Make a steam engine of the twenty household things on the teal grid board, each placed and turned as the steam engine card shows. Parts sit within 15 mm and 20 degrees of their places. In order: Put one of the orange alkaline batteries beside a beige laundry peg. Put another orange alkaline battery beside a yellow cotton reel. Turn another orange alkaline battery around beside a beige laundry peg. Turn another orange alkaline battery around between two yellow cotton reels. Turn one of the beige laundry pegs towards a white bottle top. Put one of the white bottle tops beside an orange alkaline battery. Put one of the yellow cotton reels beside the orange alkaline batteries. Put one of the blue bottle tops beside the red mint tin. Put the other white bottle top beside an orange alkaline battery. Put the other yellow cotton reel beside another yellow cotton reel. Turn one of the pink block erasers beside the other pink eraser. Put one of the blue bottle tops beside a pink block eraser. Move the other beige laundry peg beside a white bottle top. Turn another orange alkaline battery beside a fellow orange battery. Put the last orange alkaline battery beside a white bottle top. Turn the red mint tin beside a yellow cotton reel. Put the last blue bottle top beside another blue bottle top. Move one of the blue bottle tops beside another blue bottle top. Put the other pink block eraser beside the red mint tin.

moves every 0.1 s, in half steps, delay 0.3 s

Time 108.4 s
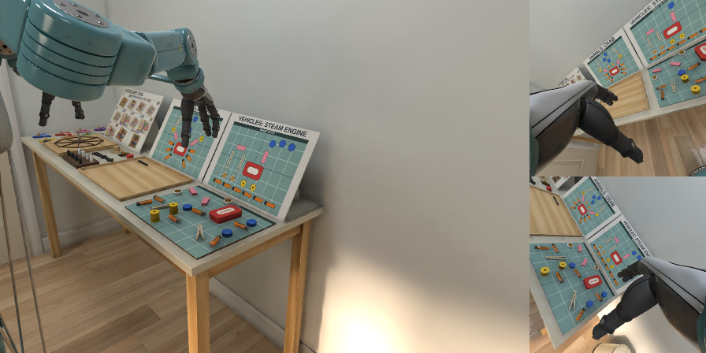C520 R464551449500600500534500594096t515488623i521606624m504606625e446503354 L365551483500600500466500406096t515512623i521394624m504394625e296541449

hold
R500494500
R500484500
R500470500
R500458500
R500458500
R500468500
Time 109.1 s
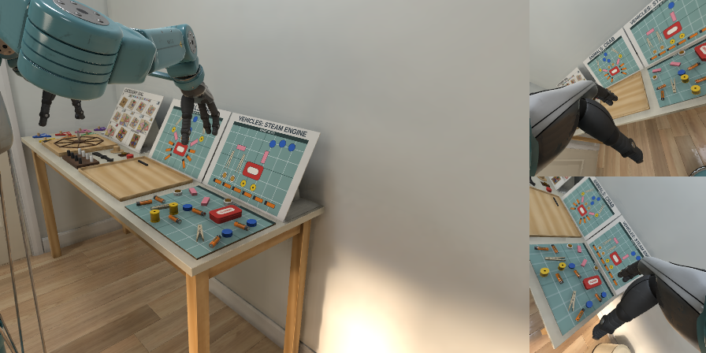C520 R464549449500600500534500594096t515488623i521606624m504606625e446503354 L365551483500600500466500406096t515512623i521394624m504394625e296541449

R500480500
hold
R500498500
hold
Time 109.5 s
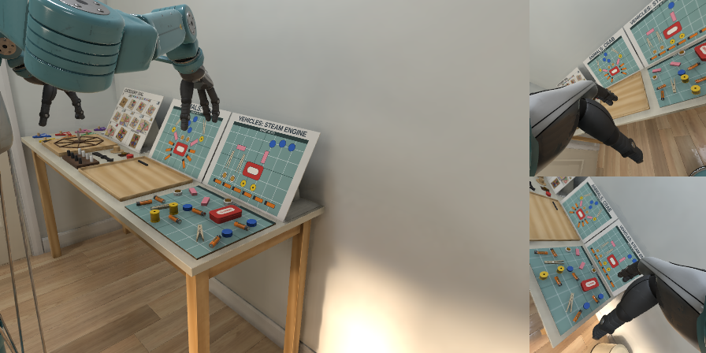C520 R464541449500600500533500594096t515488623i521606624m504606625e448501354 L365551483500600500466500406096t515512623i521394624m504394625e296541449

hold
Le496498512
Le492494529
Le490490539
hold
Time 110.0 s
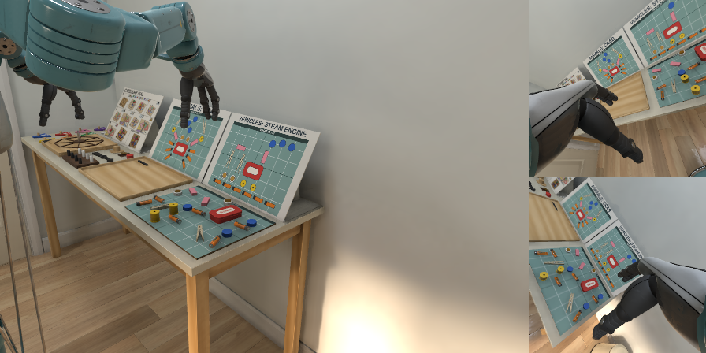C520 R464540449500600500534500594096t515488623i521606624m504606625e448501354 L365551482500600500466500406096t515512623i521394624m504394625e296541449

hold
hold
hold
B501494495
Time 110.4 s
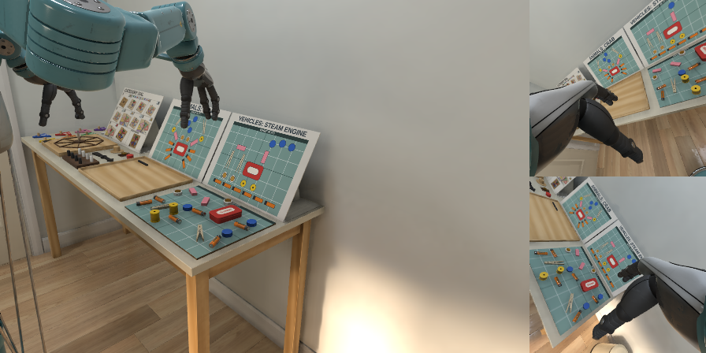C520 R464540449500600500533500594096t515488623i521606624m504606625e448500354 L365551483500600500466500406096t515512623i521394624m504394625e294539455

B503484488
B504473480
B505463473
B506454467
B507447462
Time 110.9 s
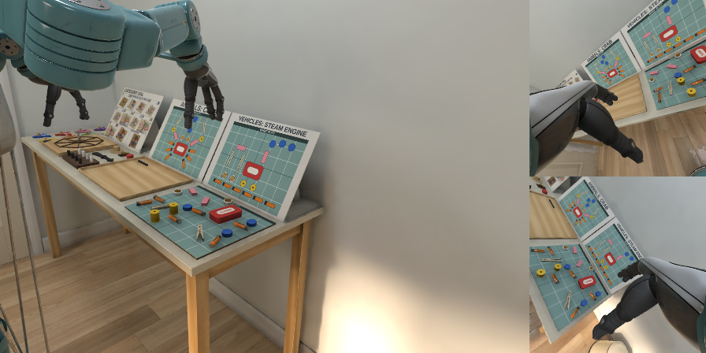C520 R469540445500600500536500593096t515488623i521606624m504606625e450500352 L371550481500600500464500407096t515512623i521394624m504394625e298539455

B507442457
B507438454
B508436453
B508436453
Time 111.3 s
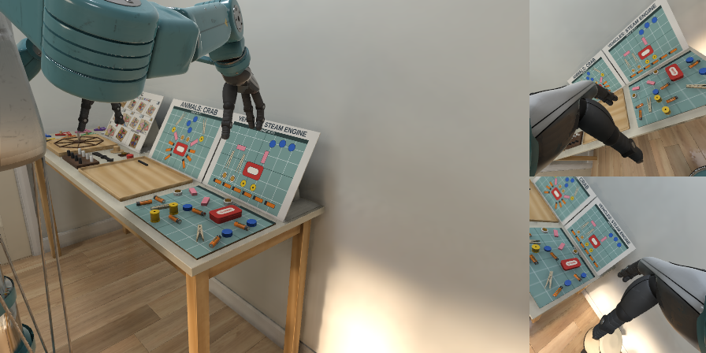C520 R494540424500600500546500589096t515488623i521606624m504606625e464501335 L401551471500600500454500411096t515512623i521394624m504394625e322539453

B507438454
B507442456
B507447460
B506453465
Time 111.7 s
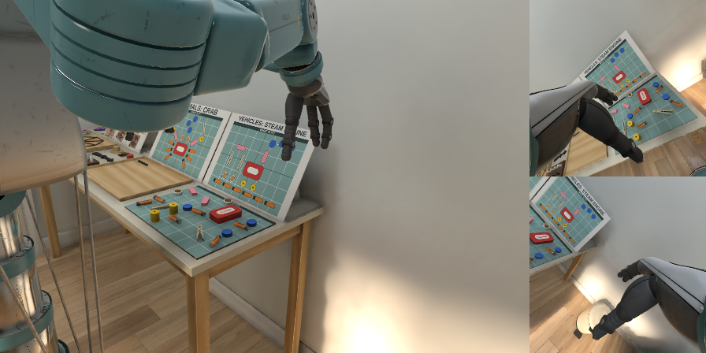C520 R524540392500600500558500581096t515488623i521606624m504606625e480501310 L438551452500600500442500419096t515512623i521394624m504394625e358539447

B505461471
B504470478
B503480485
B501491493
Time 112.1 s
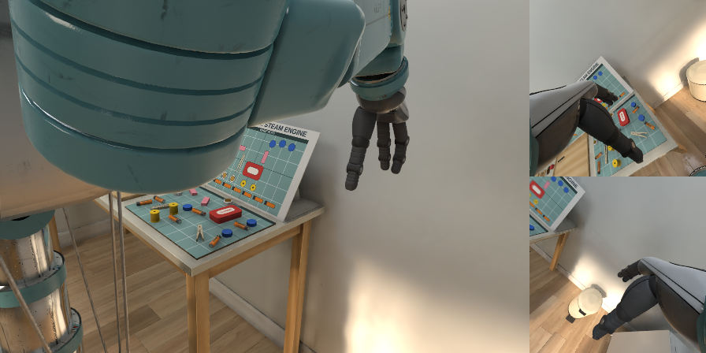C520 R543540364500600500568500574096t515488623i521606624m504606625e491501285 L466551433500600500432500426096t515512623i521394624m504394625e387539437

hold
hold
hold
hold
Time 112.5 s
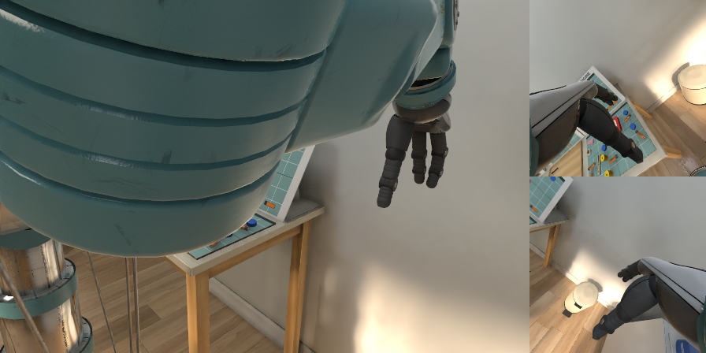C520 R549540354500600500570500571096t515488623i521606624m504606625e494501275 L474551426500600500429500429096t515512623i521394624m504394625e398539432

hold
hold
hold
hold
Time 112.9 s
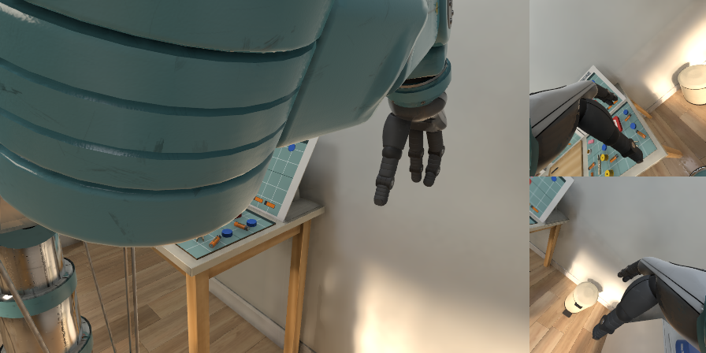C520 R548540354500600500570500571096t515488623i521606624m504606625e494500276 L474551427500600500430500429096t515512623i521394624m504394625e397539432

L500500506500498500500
L500500522498496501500
L498498544497492499500e493502503
L494498565497486499500e487504501
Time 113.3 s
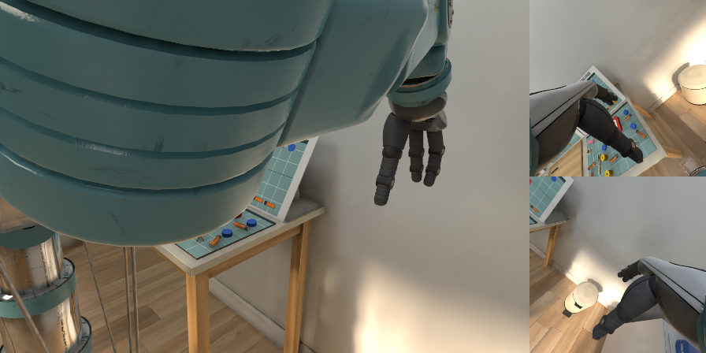C520 R548540354500600500570500571096t515488623i521606624m504606625e494500276 L474551427500600500430500429096t515512623i521394624m504394625e397539432

L487500581496482500500e484504504
L480502596496480500500e482504509
L470502613497478499500e478506511
L456504627497474499500e476506510
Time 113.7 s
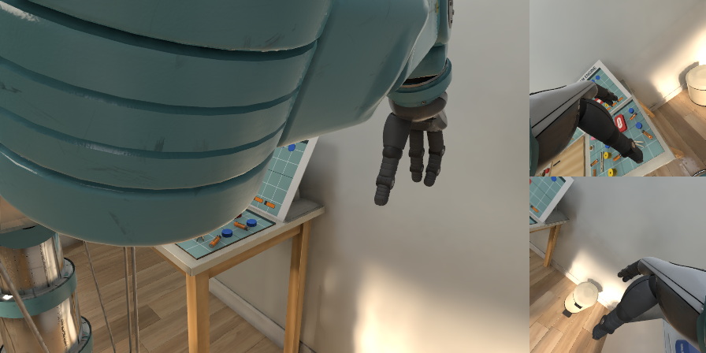C520 R548540354500600500570500571096t515488623i521606624m504606625e494500276 L473550438500600498435498424096t515512623i521394624m504394625e396540433

L441506633498472501500e473506509
L427506635500470500500e470504510
L413506632503470501500e468504511
L402506626503470501500e467506509
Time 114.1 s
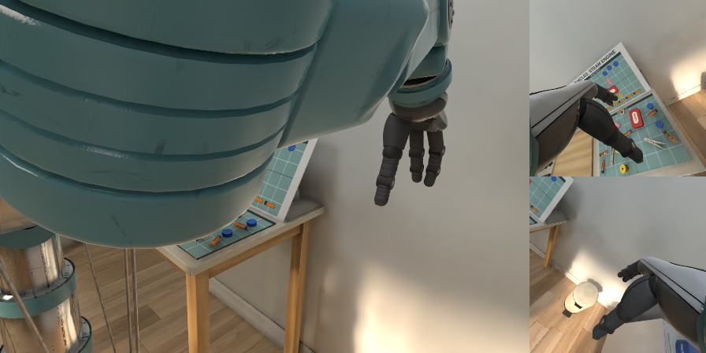C520 R548540354500600500570500571096t515488623i521606624m504606625e494501276 L465551463502600494450496414096t515512623i521394624m504394625e391541435

L393506616505470502500e468506506
L390504602505472502500e468504506
L393502588505476502500e472502505
L402502572506480504500e475502503
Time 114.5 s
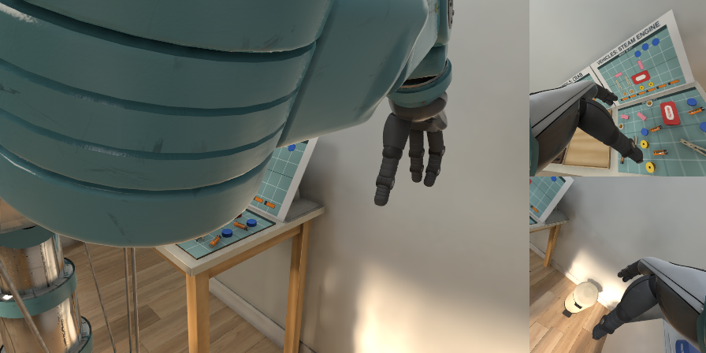C520 R548540354500600500570500571096t515488623i521606624m504606625e494501276 L448552487503600495467496406096t515512623i521394624m504394625e385542437

L416500553504482505500e480502504
L435498537503486503500e484500502
L456500524503490503500e489500500
L477500512
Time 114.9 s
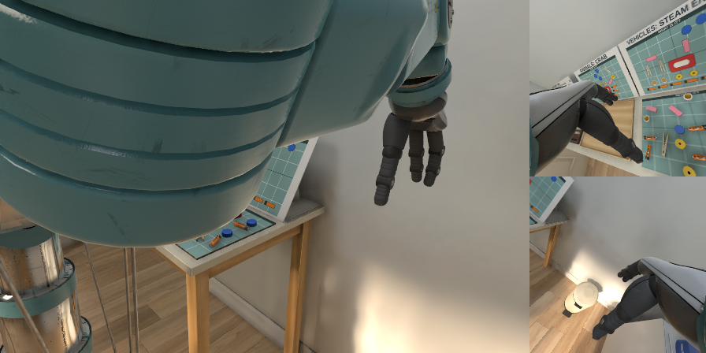C520 R548540354500600500570500571096t515488623i521606624m504606625e494501276 L423553508501600498487499401096t515512623i521394624m504394625e379542438

hold
hold
hold
R500502500 L502502499
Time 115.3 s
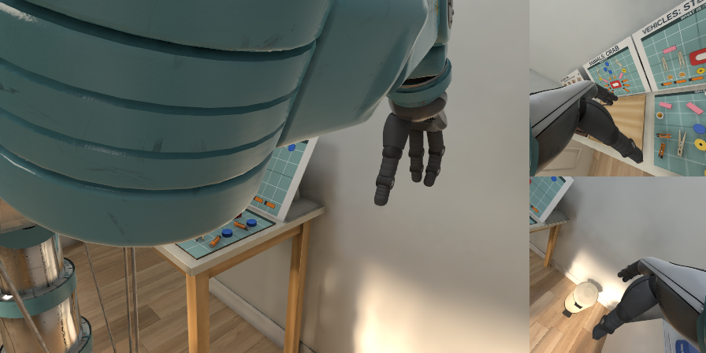C520 R548540354500600500570500571096t515488623i521606624m504606625e494500276 L415553513500600500493500400096t515512623i521394624m504394625e376542439

R500510500e497518503 L501510502e506510498
R500522500e496536506 L500522500e509522496
R500532500e497550508 L500532500e509534496
R500540500e495556509 L500540500e509542496
R500550500e495558509 L502550499e508546493
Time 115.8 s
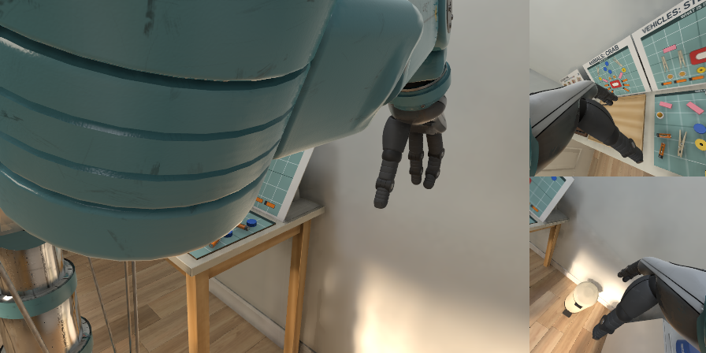C520 R548542354500600500570500571096t515488623i521606624m504606625e494502276 L415554513500600500493500400096t515512623i521394624m504394625e377543438

R500554500e494558507 L502554499e507546491
R500548500e496554506 L500550500e507544495
R500542500e499552507 L500544500e506544500
R501544502e499552507 L500544500e506544500
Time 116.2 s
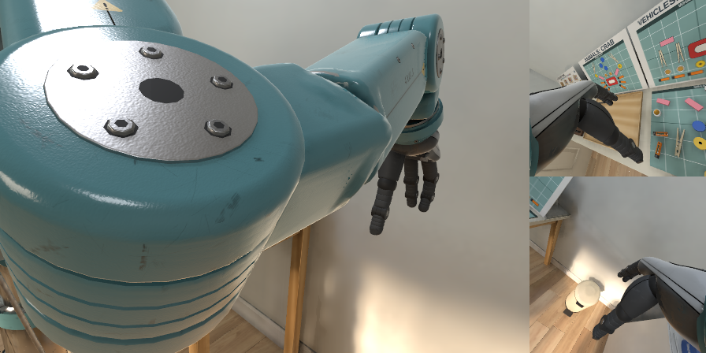C520 R548552354500600500570500571096t515488623i521606624m504606625e492513277 L415564513500600500493500400096t515512623i521394624m504394625e378552437

R501542502e498550505 L500542500e506544500
R500542500e498548505 L500542500e506544500
R499544498e498548505 L500542500e506544500
R500544500e498550505 L500544500e506544500
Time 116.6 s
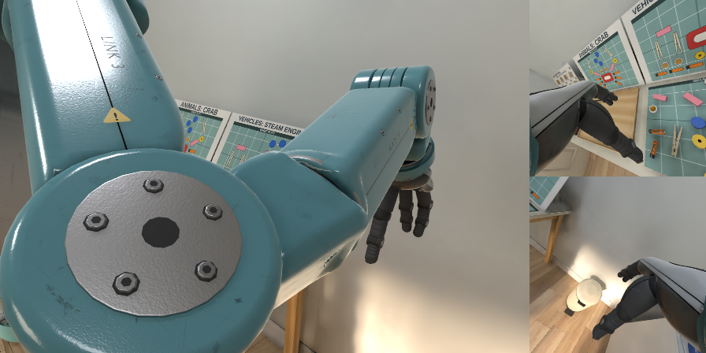C520 R549562354500600500570500571096t515488623i521606624m504606625e491525279 L415574513500600500493500400096t515512623i521394624m504394625e380562436

R500542500e499550507 L500542500e506544500
R500542500e499548507 L500542500e507544501
R500544500e498548505 L500544500e506544500
R500544500498500501500e497548508 L500544500e506544500
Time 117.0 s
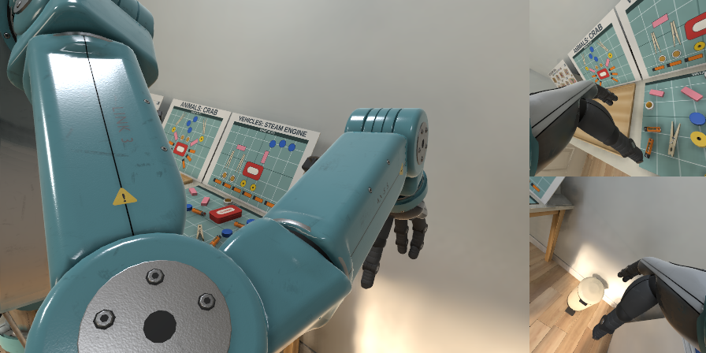C520 R549570354500600500570500571096t515488623i521606624m504606625e491536280 L415582513500600500493500400096t515512623i521394624m504394625e381572436

R500542500e497548508 L500542500e506544500
R500542500e496548506 L500540500e509544501
R500540500e494548507 L500540500e509544501
R500536500e494546507 L500538500e509542501
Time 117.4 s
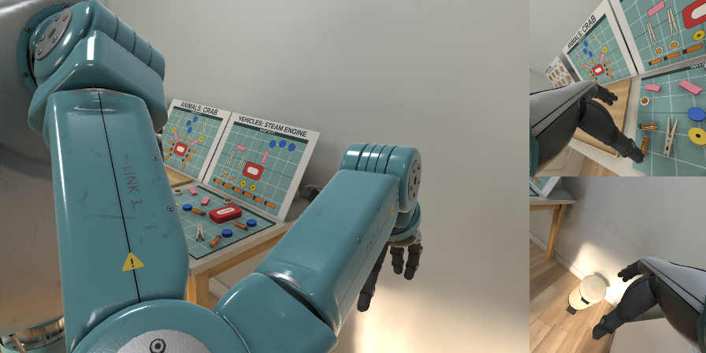C520 R549580354500600499570501571096t515488623i521606624m504606625e490546281 L415593513500600500493500400096t515512623i521394624m504394625e382581435

R500528500e496542506 L500530500e512542504
R500520500502500499500e497534503 L500518500e513532506
R500508500e497518503 Le510516503
Re498504501
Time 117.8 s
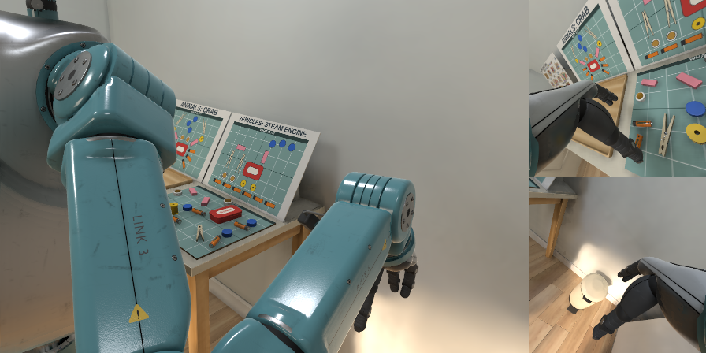C520 R549588354500600499570501571096t515488623i521606624m504606625e489557282 L415601513500600500493500400096t515512623i521394624m504394625e384591435

hold
hold
R500502500
hold
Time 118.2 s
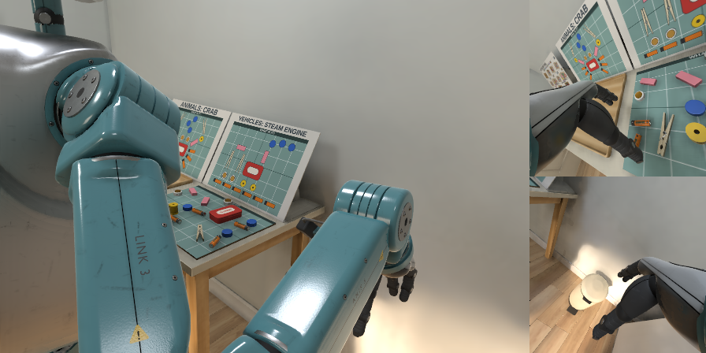C520 R548590354500600500570500571096t515488623i521606624m504606625e488561283 L415602513500600500493500400096t515512623i521394624m504394625e386595436

Li499500500m500505500
Li497500500m500529496
Li496500500m501553477
Li495500500m502553460
Lm502532455
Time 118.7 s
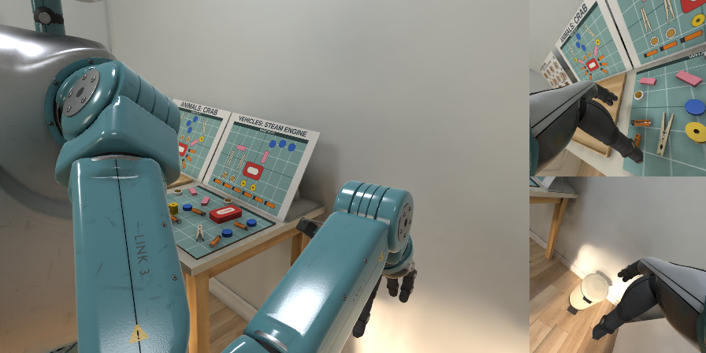C520 R548590354500600500570500571096t515488623i521606624m504606625e488561283 L415602513500600500493500400096t515512623i521394624m504397625e386595436

Lm501512470
hold
Lm500501496
Lm500500499
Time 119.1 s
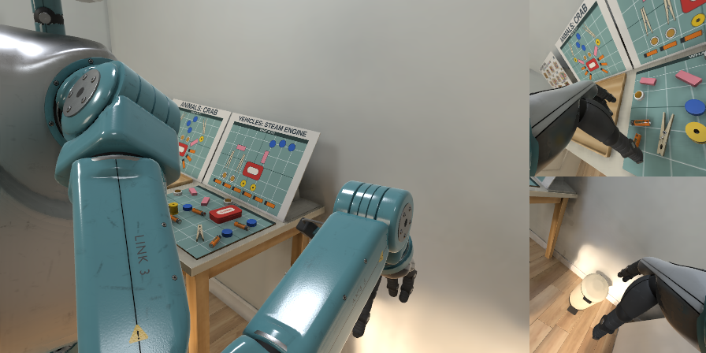C520 R548590354500600500570500571096t515488623i521606624m504606625e488561283 L415602513500600500493500400072t515512623i516395624m506455582e386595436

L497504499500496500500t500495501i500510501
L494508496500488500500t500490502i500516501e484500498
L489516494500478500500t500488501i500516496e470502499
L484522491500466500500t500489499i500513488e467502498
L481526490500460500500t500490494i501512483e470502499
